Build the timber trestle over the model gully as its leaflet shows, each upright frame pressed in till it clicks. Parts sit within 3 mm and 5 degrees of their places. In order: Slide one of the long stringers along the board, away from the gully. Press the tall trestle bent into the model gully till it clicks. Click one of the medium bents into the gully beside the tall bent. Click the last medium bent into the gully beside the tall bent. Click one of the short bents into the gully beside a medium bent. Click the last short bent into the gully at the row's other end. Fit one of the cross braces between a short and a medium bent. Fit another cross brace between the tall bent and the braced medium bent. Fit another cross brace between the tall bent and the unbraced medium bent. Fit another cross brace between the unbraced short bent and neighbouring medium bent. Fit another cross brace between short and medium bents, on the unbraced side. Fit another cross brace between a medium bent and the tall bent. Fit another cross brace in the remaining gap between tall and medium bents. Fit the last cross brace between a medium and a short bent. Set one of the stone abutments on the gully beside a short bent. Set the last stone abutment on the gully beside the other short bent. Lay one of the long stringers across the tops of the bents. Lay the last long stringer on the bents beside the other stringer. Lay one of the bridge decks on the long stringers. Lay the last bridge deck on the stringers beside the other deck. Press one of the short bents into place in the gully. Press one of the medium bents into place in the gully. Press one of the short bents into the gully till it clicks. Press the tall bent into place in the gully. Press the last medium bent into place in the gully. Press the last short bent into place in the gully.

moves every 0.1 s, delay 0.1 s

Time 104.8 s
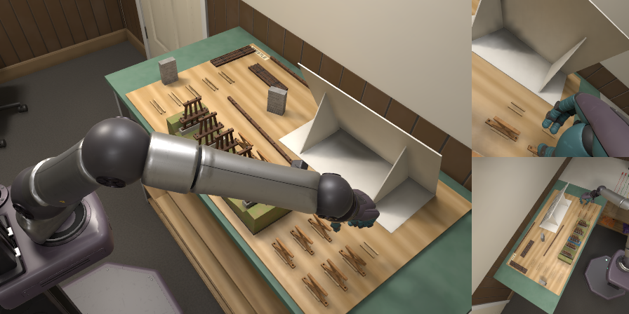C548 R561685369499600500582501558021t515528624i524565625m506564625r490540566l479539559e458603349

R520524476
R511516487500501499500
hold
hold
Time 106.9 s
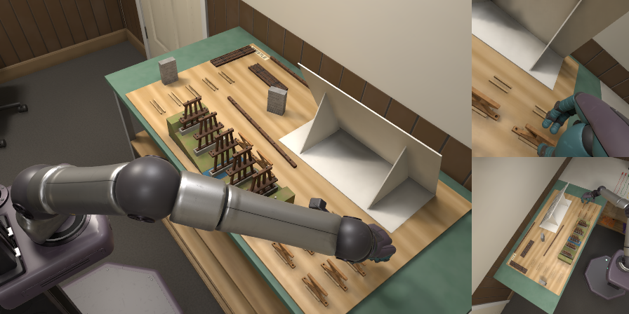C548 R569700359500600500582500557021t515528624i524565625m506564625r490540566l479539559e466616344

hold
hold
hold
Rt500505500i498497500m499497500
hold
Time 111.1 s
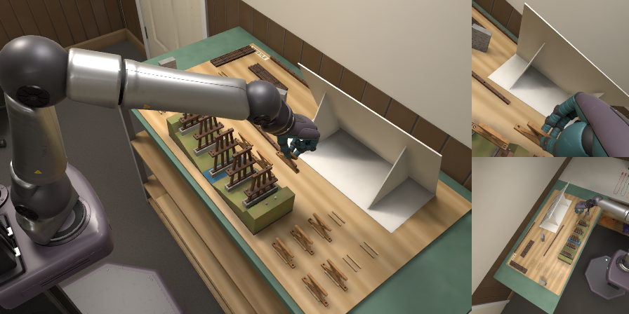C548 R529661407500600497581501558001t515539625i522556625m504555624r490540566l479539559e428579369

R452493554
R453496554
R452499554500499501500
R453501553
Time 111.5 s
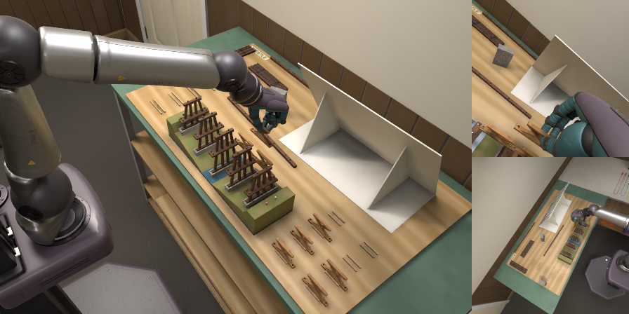C548 R514658425500600496581502559001t515539625i522556625m504555624r490540566l479539559e418576375

R455506550500499500500
R460511545
R470521533500499500500
R481530521
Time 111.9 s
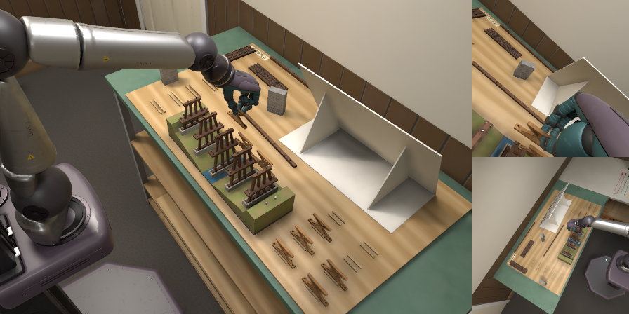C548 R502659440499600496580503560001t515539625i522556625m504555624r490540566l479539559e412575378

R490533510
R496530503
R498520500
hold
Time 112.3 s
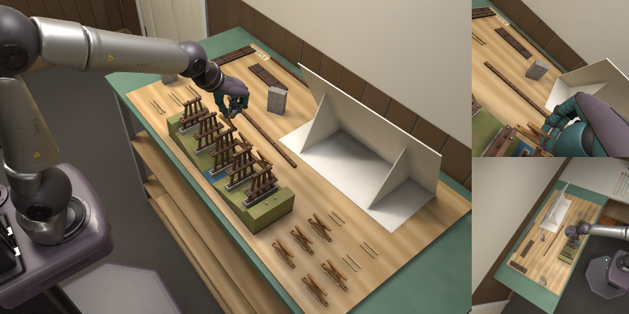C548 R495669447499600496580503560001t515539625i522556625m504555624r490540566l479539559e415575381

hold
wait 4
R500500498
hold
R500500498
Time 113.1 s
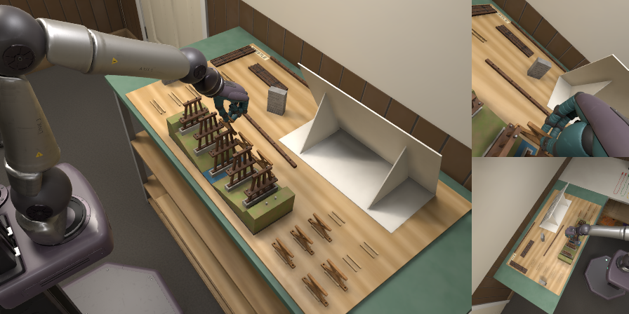C548 R495672447499600496580503560001t515539625i522556625m504555624r490540566l479539559e416576381

hold
hold
R500501499
R500503499
R500504499
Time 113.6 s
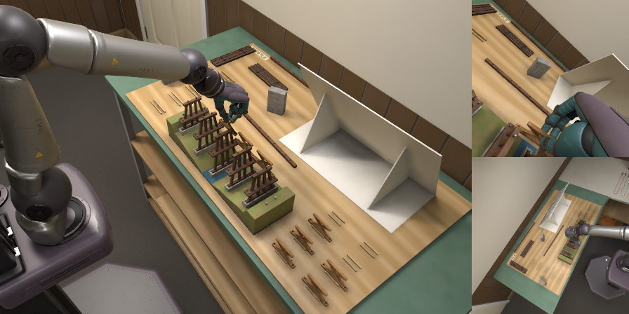C548 R496673447499600496580503560001t515539625i522556625m504555624r490540566l479539559e417576381

R499504499
R499505499
R499505499
R500505498501500501500
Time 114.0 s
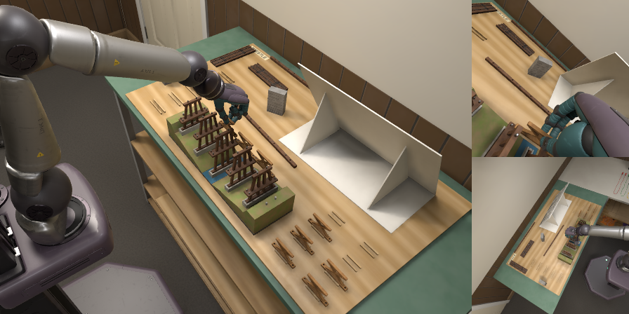C548 R495674447499600496580503560001t515539625i522556625m504555624r490540566l479539559e417576381

R501505497502500501500
R501504497503500502500
R501504497
R500502498502500501500
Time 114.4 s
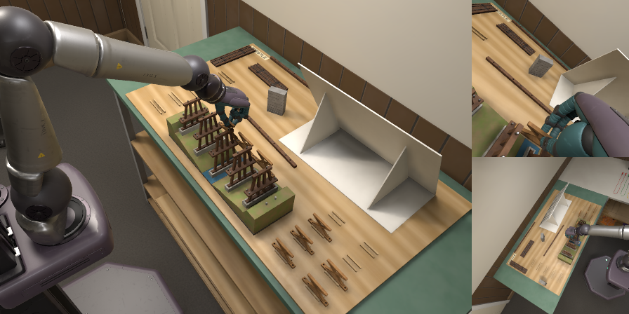C548 R496676447498600498580503560001t515539625i522556625m504555624r490540566l479539559e419576381

hold
hold
hold
Rt499502499i499496499m500496499
Rt500501500i500499500m500499500
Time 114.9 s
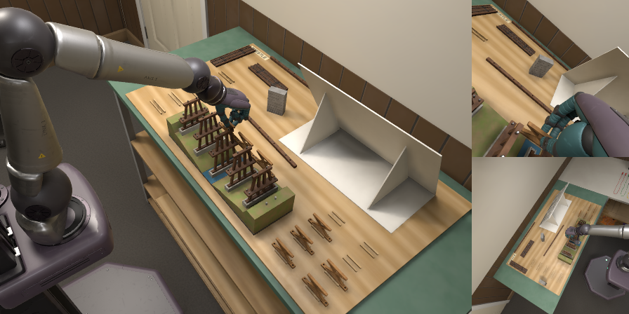C548 R496677446497600499580503560001t515539625i522556625m504555624r490540566l479539559e420576381

Rt500499500i500501500m500501500
R500498499t500498500i500504500m500504500
R499489499t500496500i500506500m500506500
R499479499t500491499i501509500m500509500
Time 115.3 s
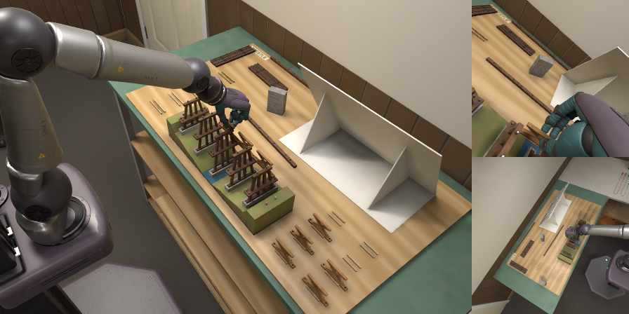C548 R496677446497600499580503560006t515536625i522557625m504557624r490540566l479539559e420576381

R499472499t500493499i501505500m501505501
R499472499i501502500m502503501
R500480499t500499500
R500489499
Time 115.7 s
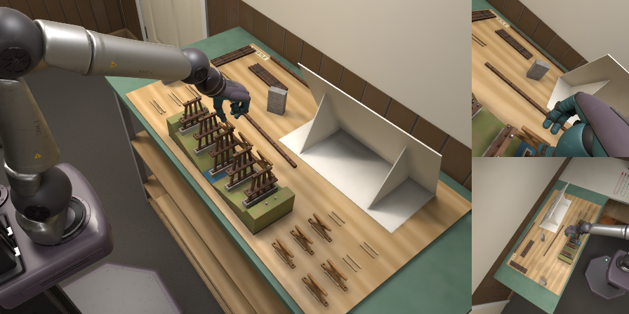C548 R496669446497600499580503560021t515529624i523564625m505564625r490540566l479539559e416575379

hold
hold
hold
R499499499
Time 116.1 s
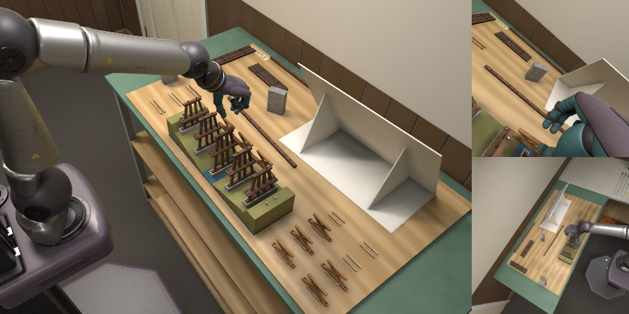C548 R496667446497600499580503560021t515528624i523564625m506564625r490540566l479539559e415575379

B495500500
B483500500
B468500501
B457500501
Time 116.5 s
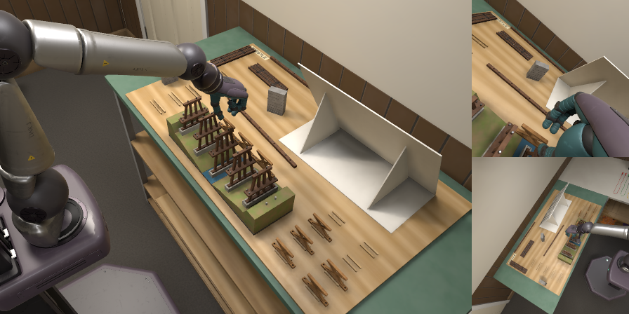C548 R492667444497600499580503560021t515528624i523564625m506564625r490540566l479539559e412575377

B457501501
B468501501
B486500501
hold
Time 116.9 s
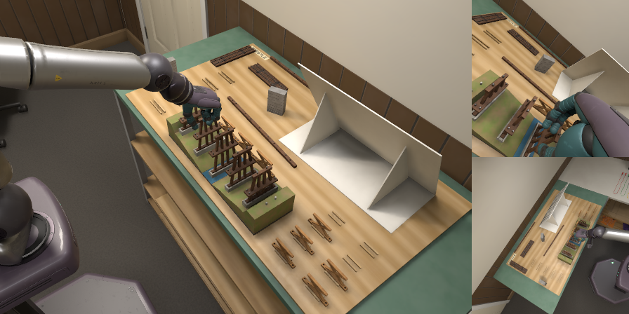C548 R477666435498600499579502561021t515528624i523564625m506564625r490540566l479539559e398575368

hold
hold
hold
hold
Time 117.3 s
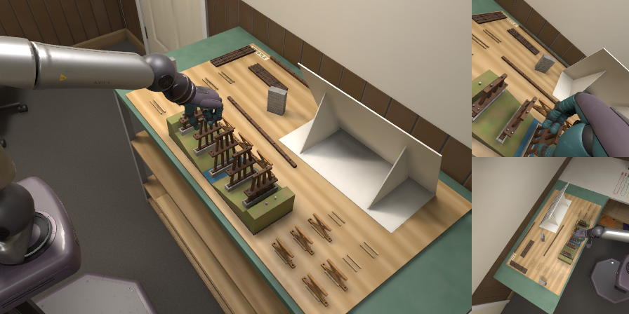C548 R479667436497600499579503561021t515528624i523564625m506564625r490540566l479539559e398575368

hold
hold
R507496494
R515494488
R529491478
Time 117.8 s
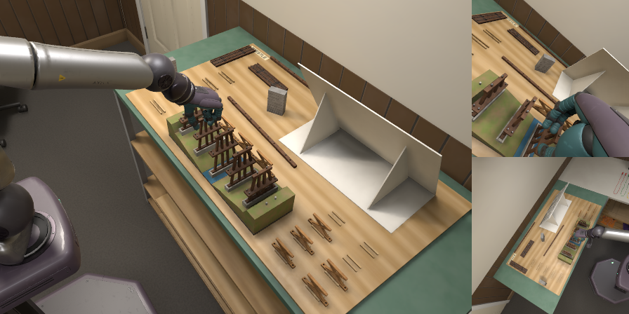C548 R479667435497600499579503561021t515528624i523564625m506564625r490540566l479539559e398575368

R540490470500501500500
R548489464500501499500
R552490461
R554492460
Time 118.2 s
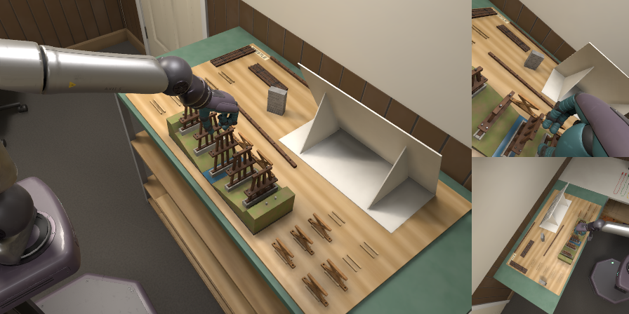C548 R490664427497600499580503560021t515528624i523564625m506564625r490540566l479539559e403576366

R555496459500501499500
R555501459
R554506460
R553512460501501499500
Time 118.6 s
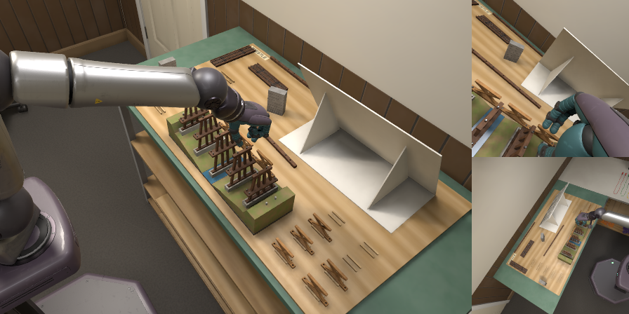C548 R508662414498600499580502560021t515528624i523564625m506564625r490540566l479539559e413579362

R552517461
R551523462500501498500
R550527463
R548530464500501498500
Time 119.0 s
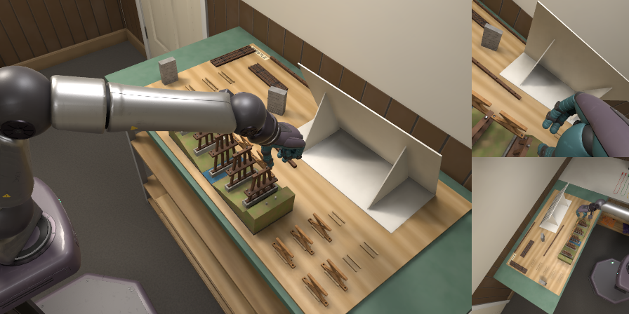C548 R526667402499600500581501559021t515528624i523564625m506564625r490540566l479539559e426586358

R547533465
R545535466
R543537468500501499500
R536536473
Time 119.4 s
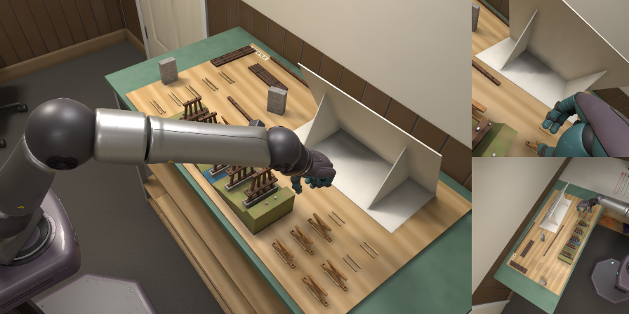C548 R542677390500600500581501558021t515528624i523564625m506564625r490540566l479539559e440597353

R528534478500501499500
R519531485
R511527491
R505518496
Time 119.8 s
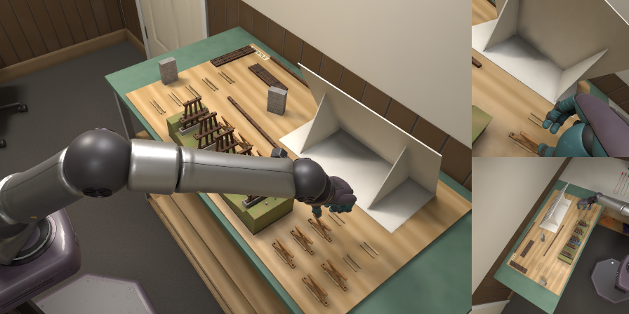C548 R552689382500600500582500558021t515528624i523564625m506564625r490540566l479539559e449608349

hold
hold
hold
hold
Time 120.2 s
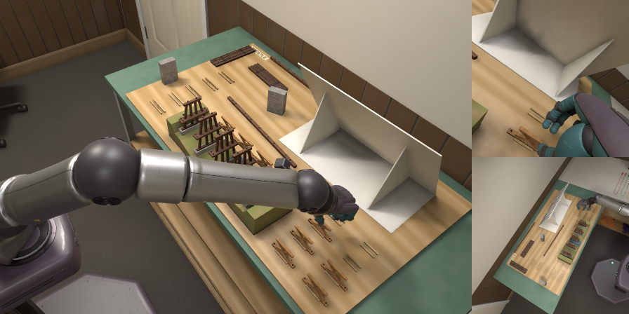C548 R554694381500600500582500558021t515528624i523564625m506564625r490540566l479539559e451611349

hold
hold
R499499501
R498499502
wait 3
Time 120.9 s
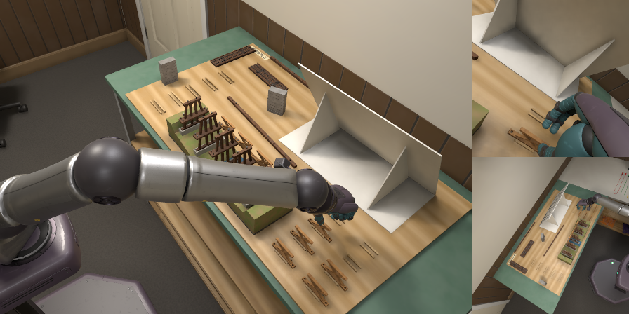C548 R554694382501600500582500558021t515528624i523564625m506564625r490540566l479539559e451611349

R499499500
hold
R499500500
R499506500
R499513500
R499518500
R499518499
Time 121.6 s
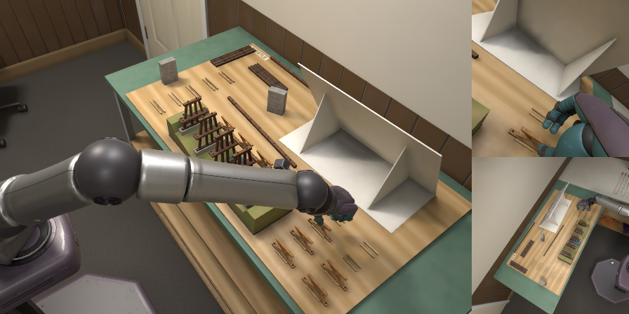C548 R554696382500600500582500558021t515528624i523564625m506564625r490540566l479539559e452612349

R499513499
hold
hold
hold
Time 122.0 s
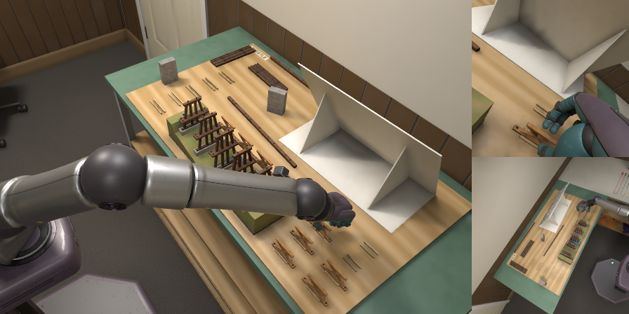C548 R554701381500600500582500558021t515528624i523564625m506564625r490540566l479539559e453614348

hold
Rt500505500i499497500m499497500
hold
Rt500505500i499497500m499496500
Rt501506500i499497500m499496500
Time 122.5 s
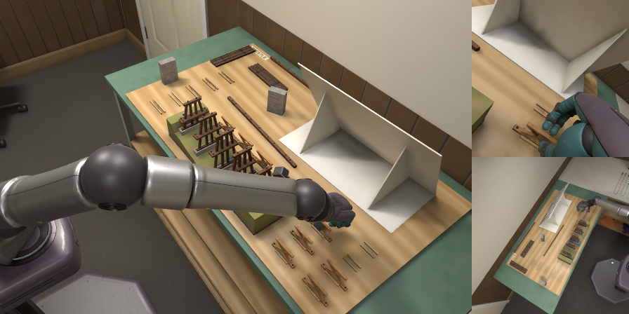C548 R554701381500600500582500558014t515533624i522561625m505562625r490540566l479539559e453614348

Rt501506500i499497500m499496499
Rt501506500i500497500m499495499
Ri500497499m500495498
Rt500504499i500496499m500495498
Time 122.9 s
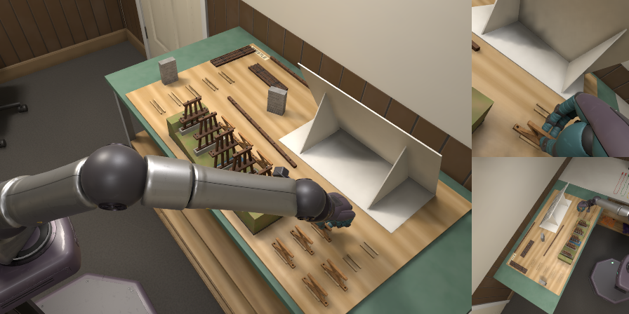C548 R554701381500600500582500558004t516538625i521558625m504557624r490540566l479539559e453614348

Rt500506498m500495498
Rt499506498m500495498
Rt499507498i499497500m500494498
Rt499508497m500494497
Rt499509497i499496499
hold
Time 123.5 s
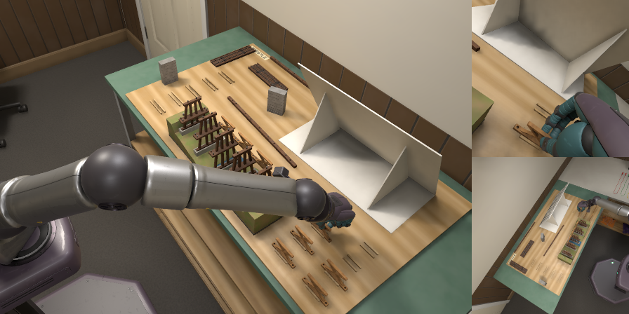C548 R554701382500600500582500558002t515538625i521556625m503555624r490540566l479539559e453614348

R499494500
R499486500
R499478500
R498474500
R498478501
